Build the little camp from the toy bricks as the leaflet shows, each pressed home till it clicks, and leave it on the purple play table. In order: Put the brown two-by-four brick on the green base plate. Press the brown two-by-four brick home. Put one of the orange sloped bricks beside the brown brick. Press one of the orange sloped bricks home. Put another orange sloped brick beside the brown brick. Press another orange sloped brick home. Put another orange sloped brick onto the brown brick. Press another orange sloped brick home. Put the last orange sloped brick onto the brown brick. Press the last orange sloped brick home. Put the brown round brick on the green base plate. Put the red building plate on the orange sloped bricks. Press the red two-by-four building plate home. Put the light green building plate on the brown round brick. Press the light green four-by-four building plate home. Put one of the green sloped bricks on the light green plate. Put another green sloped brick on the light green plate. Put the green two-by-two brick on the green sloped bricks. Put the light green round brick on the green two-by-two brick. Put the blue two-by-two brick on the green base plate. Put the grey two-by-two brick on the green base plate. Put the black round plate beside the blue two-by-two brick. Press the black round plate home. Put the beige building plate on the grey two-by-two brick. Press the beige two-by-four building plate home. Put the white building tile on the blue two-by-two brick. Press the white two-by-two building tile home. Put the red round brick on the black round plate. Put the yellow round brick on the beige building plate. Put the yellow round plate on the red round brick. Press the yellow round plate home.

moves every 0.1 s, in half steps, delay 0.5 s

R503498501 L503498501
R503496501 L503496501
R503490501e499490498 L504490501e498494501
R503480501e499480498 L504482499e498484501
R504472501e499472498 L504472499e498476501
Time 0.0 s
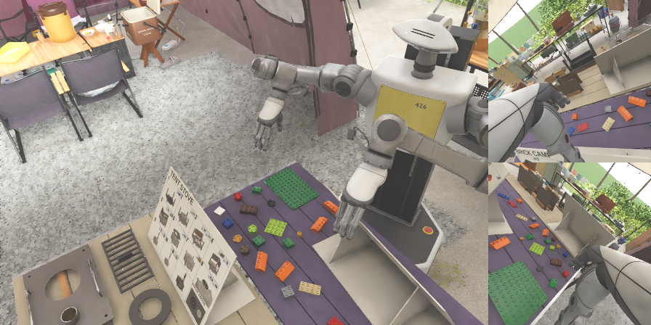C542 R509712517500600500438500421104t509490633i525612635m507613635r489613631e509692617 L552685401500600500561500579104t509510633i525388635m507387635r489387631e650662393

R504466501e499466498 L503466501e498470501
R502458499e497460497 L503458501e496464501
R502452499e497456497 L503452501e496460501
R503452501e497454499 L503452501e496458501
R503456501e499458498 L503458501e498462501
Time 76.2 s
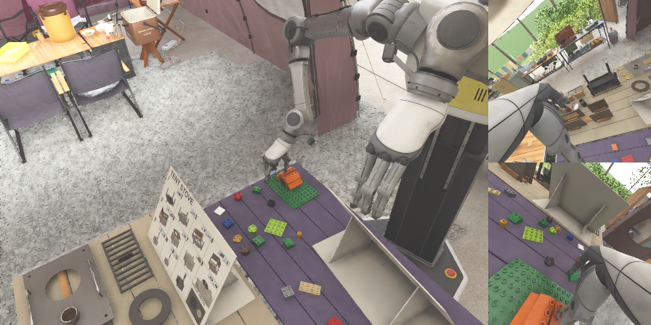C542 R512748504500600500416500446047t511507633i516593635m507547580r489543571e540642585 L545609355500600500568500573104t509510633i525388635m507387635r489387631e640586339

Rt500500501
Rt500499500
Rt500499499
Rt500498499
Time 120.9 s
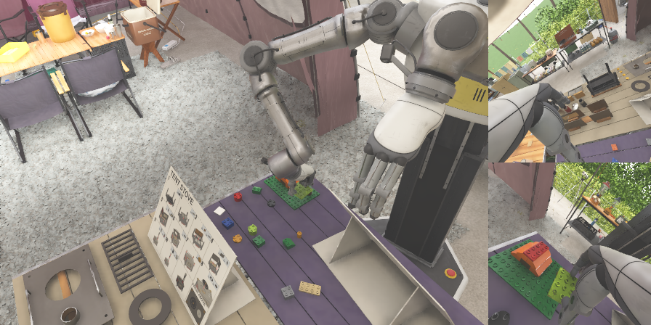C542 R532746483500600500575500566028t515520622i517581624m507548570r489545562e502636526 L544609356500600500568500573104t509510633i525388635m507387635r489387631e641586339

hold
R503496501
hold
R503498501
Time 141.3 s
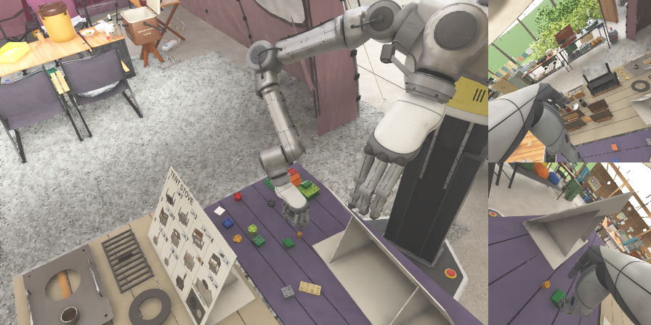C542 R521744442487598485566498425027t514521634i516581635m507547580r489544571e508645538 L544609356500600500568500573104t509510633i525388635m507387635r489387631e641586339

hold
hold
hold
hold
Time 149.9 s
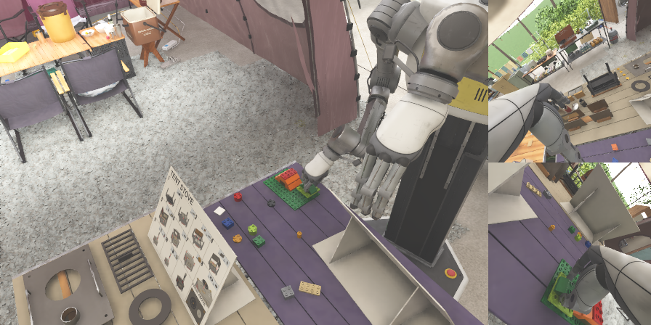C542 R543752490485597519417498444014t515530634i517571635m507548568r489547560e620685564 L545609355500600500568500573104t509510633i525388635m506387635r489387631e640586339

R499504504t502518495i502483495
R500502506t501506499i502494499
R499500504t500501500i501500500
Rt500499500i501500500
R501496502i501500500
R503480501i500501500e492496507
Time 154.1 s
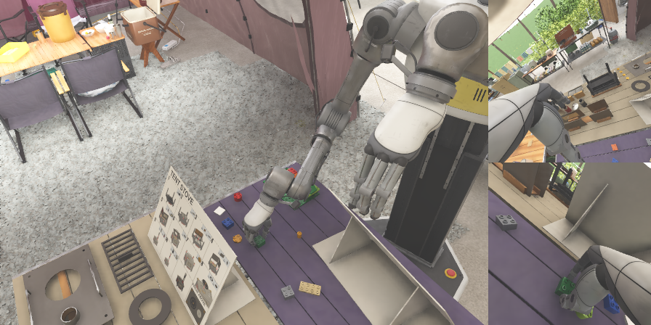C542 R492759438500600499421499439015t515528634i516573636m507547580r489544572e566699523 L545609355500600500568500573104t509510633i525388635m507387635r489387631e641586339

Rt501517496m500500497r500500497
Rt501517496m500500497r500501497
R503496501t501517495m500500497r500501497
R506480504t501517495m500500497r500501497
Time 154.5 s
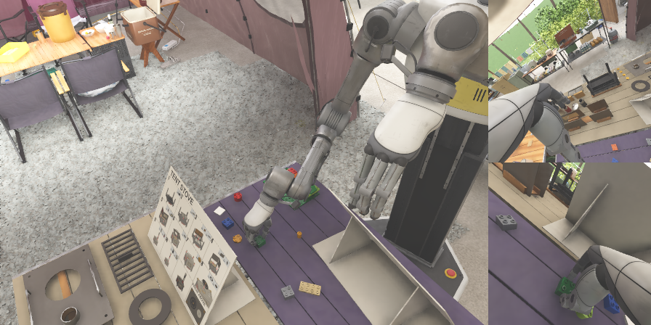C542 R492759438500600499421499439014t515529634i516571635m507547577r489544568e566699523 L545610355500600500568500573104t509510633i525388635m507387635r489387631e641586339

R511462513t501517495m500500497e496498520
R530454532t501517495m500501497r500501498e511498543
R550456552500502500500t501517495
R564460567t501517495m500501499r500502499
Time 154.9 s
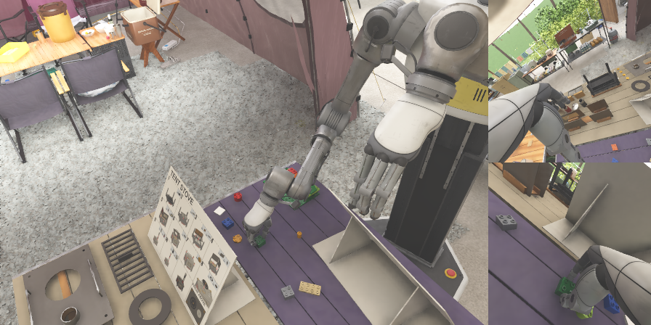C542 R492759438500600499421499439014t515529634i517571635m507547573r489544564e566699523 L545610355500600500568500573104t509510633i525388635m507387635r489387631e641586339

R568466574t501517496
R571472575t501517496
R571476575500502500500t501517495
R570480579t501517495
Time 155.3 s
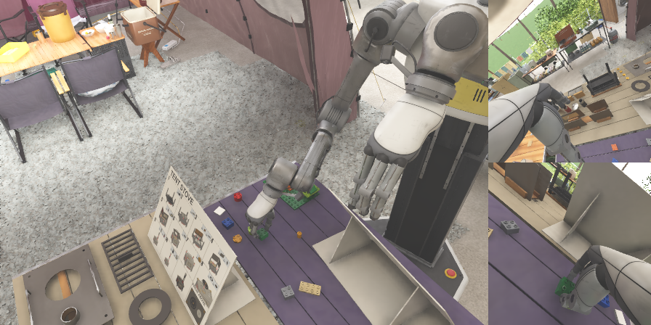C542 R494753441499600499421499439014t515529634i517571635m507547569r489545561e567699528 L544610355500600500568500573104t509510633i525388635m506387635r489387631e641586339

R569482582501502497500t501517495
R569482582t501517495e562466574
R568482580t501517495e566460572
R570486579t501517495e572454568
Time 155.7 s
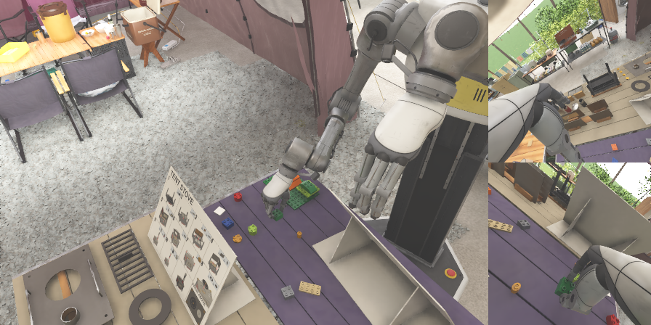C542 R508746456499600499420499440015t515529634i517571635m507548568r489547560e580698543 L545609356500600500568500573104t509510633i525388635m507387635r489387631e641586339

R567490578500502500500t501517495e575450563
R562498569t501517496
R552508558t501517496
R531518536t501517495
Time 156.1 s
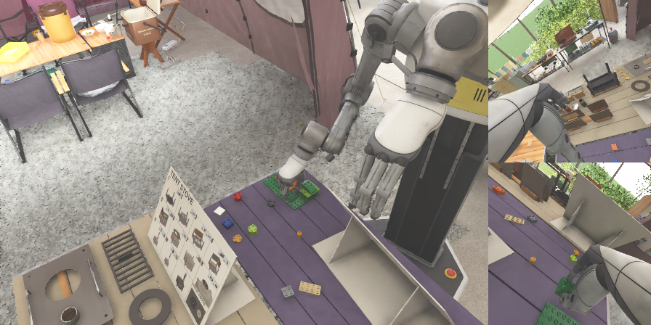C542 R524741474499600499419499441014t515529634i517571635m507548568r489547560e595692559 L545609356500600500568500573104t509510633i525388635m507387635r489387631e641586339

R514524516t501517495
R504518505t501517495
Rt501517495
R503500501t501517495
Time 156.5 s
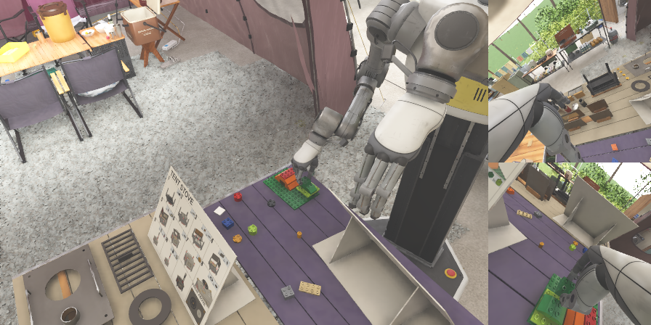C542 R538740489499600499419499442015t515529634i517571635m507548568r489547560e611682572 L545609356500600500568500573104t509510633i525388635m507387635r489387631e640586339

Rt501517495
R503500501t501517496
R501502502t501517496
R501506504t501517495
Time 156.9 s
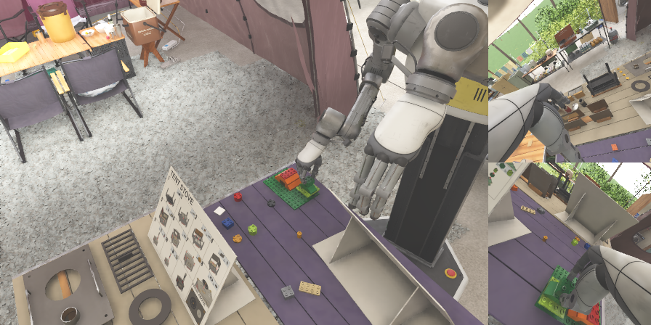C542 R541744493499600499419499442014t515529634i517571635m507548568r489547560e617679574 L544610355500600500568500573104t509510633i525388635m507387635r489387631e640586339

R502508506t501518495
R501508504t501518495
R499504503t501517495
R496502499t501517496
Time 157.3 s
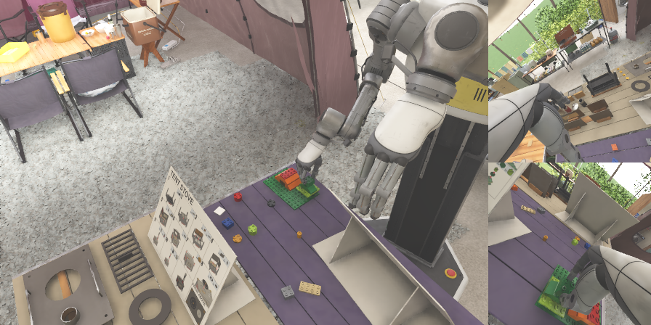C542 R541744493499600499419499442014t515529634i517571635m507548568r489547560e617679574 L545609356500600500568500573104t509510633i525388635m507387635r489387631e640586339

R499502496t501517496
R502502495t501517496
R508502497t501518495
R509502501t501517495i502485496
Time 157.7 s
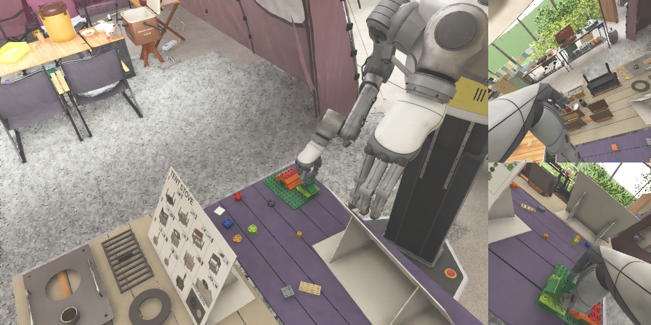C542 R541746494499600499419499442014t515529634i517571635m507548568r489547560e617679574 L545609356500600500568500573104t509510633i525388635m507387635r489387631e640586339

R506502506t501518495
R503500508t501517495
R499500504t501517495i502484495
R497500499t501517495
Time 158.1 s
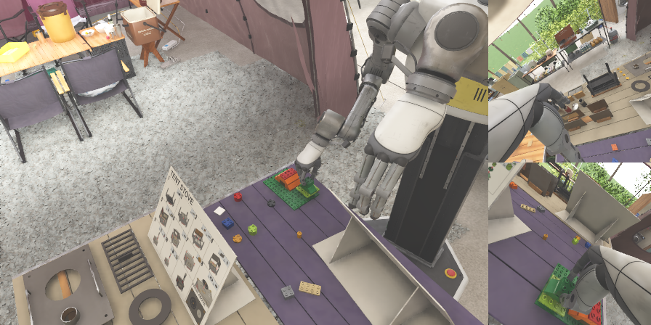C542 R540746493499600499419499442015t515529634i516571635m507548568r489547560e616679574 L545610355500600500568500573104t509510633i525388635m507387635r489387631e640586339

Rt501517495
Rt501517496
Rt501517496
Rt501517496
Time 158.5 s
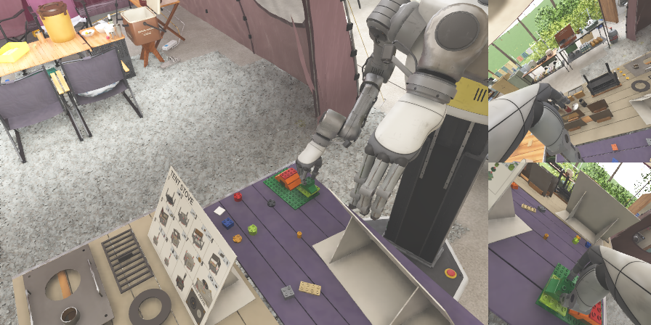C542 R541746493499600499419499442014t515529634i516572635m507548568r489547560e617679574 L545610355500600500568500573104t509510633i525388635m506387635r489387631e640586339

R503502501t501521494i503481495
R503508501t502527490i504475491
R503514501t502528490i504474491
R502520499t503529490i505473490
R502522499t502528491
R503520501t503528491i505473490
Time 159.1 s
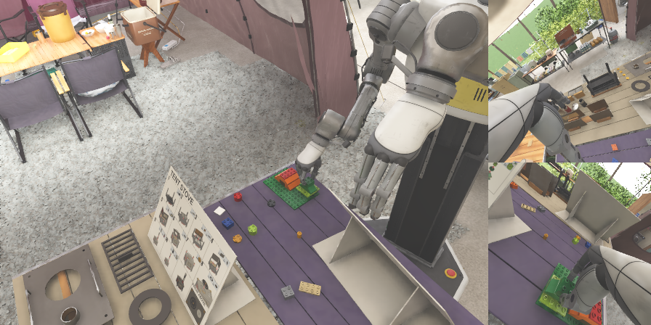C542 R541746493499600499419499442014t515529634i516571635m507548568r489547560e617679574 L545610355500600500568500573104t509510633i525388635m507387635r489387631e640586339

Rt503528491
Rt503528491
Rt503528491
Rt503527492i503474491
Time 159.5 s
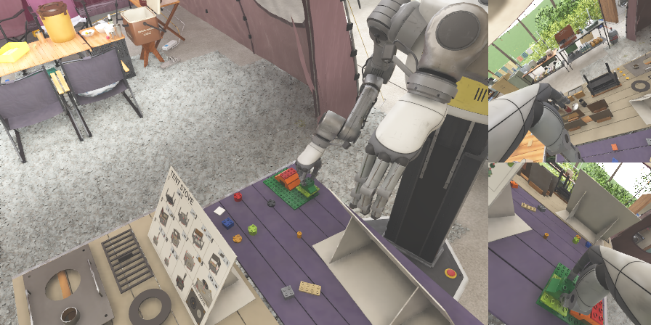C542 R541747493499600499419499442014t515530634i517571635m507548568r489547560e617679573 L545609356500600500568500573104t509510633i525388635m507387635r489387631e640586339

R503510501t502524493i502477492
R503504501t502518495i502483495
R503502501t501506499i502494499
R503500501t500501500i501500500
Rt500500499i501501500
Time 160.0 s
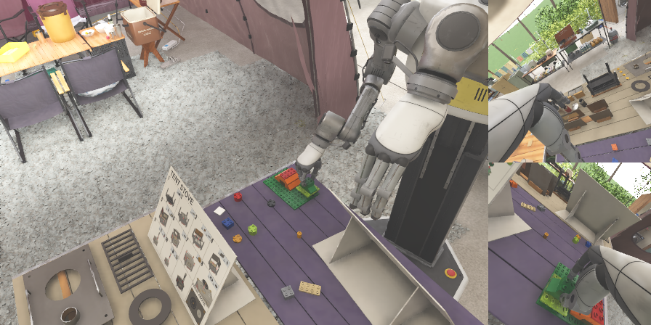C542 R540748493499600499418499442014t515529634i518571635m507548568r489547560e617680573 L545610355500600500568500573104t509510633i525388635m507387635r489387631e640586339

R503498501
R503480501t500499500i501500500
R499462498t500498500i500502500
R480454484t500497500
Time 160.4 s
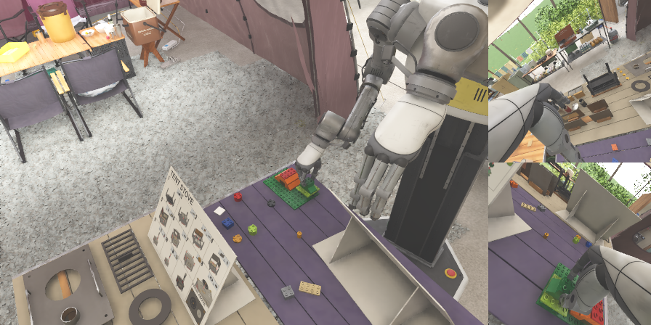C542 R540747493499600499419499442015t515528634i517571635m507548568r489547560e617679573 L545610355500600500568500573104t509510633i525388635m507387635r489387631e640586339

R454456465500502500500i499502500m500499504r500498504
R434472451500504500500i499502500m500499506r500499505
R423488442500504500500t500498500i499504500m500500506r500499506
R419500439500506500500t499496500i499505500m500500507r500499506
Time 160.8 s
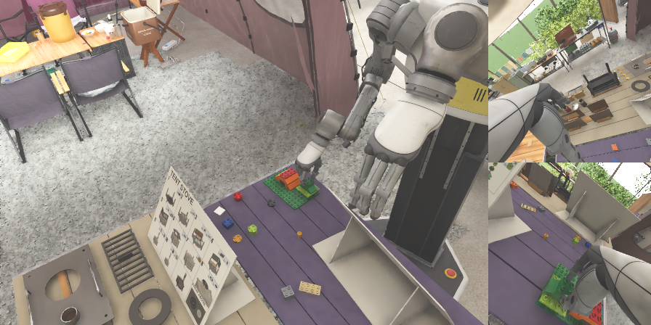C542 R541746493500600499419499442018t515527633i518573635m507548568r489547560e617679574 L545609355500600500568500573104t509510633i525388635m507387635r489387631e640586339

R421502438499506503500t499497501m500500506e417540438
R424506440499506503500r500498504
R424510440499506503500i500501500
R424514440499506503500m500500501
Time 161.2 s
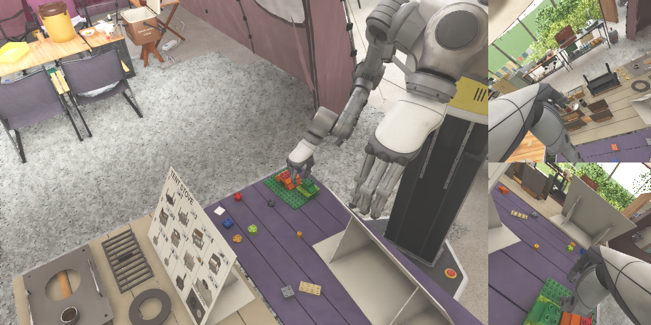C542 R532738487499600499418499443021t514524633i517575635m507547572r489546563e607683571 L545609356500600500568500573104t509510633i525388635m507387635r489387631e640586339

R424518440501506502500
R425518443501504502500
R428516447499504503500
R443512458
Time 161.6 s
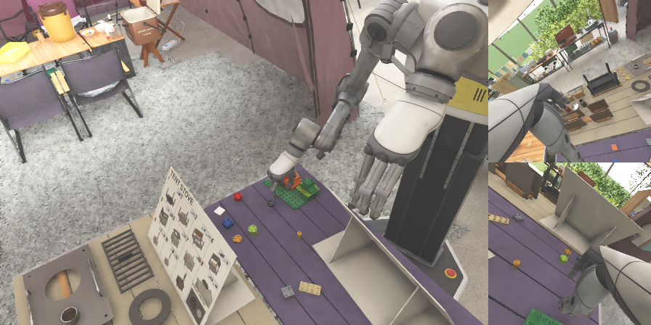C542 R513739473499600499415499447027t514521634i516580635m507547579r489544570e589692559 L544609356500600500568500573104t509510633i525388635m507387635r489387631e640586339

R462508469499502503500
R482504485
R496500495
hold
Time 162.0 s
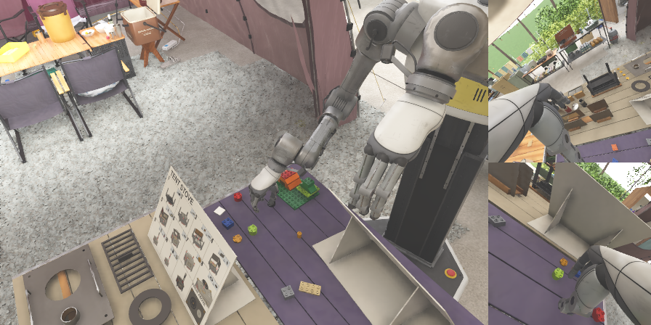C542 R496743460499600499413498450027t514521634i516581635m507547580r489543571e576697543 L544610355500600500568500573104t509510633i525388635m507387635r489387631e641586339

R503498501
R502502499t500501500i500499500
R497516492502500499500
R494530483t500501500
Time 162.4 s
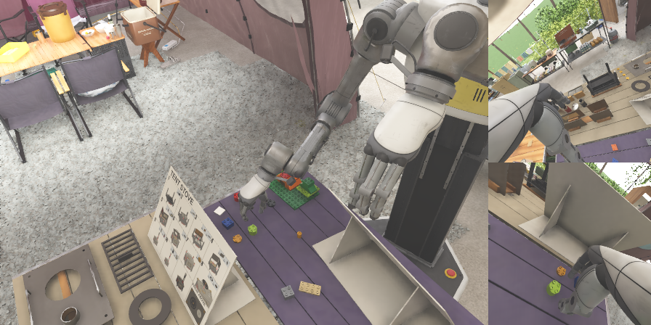C542 R488745455498600499413498451027t514521634i516581635m507547580r489543571e569698535 L544610355500600500568500573104t509510633i525388635m507387635r489387631e641586339

R493538479501500497500i500499500
R495542485
R497536492
R502530499t501502500i500499500
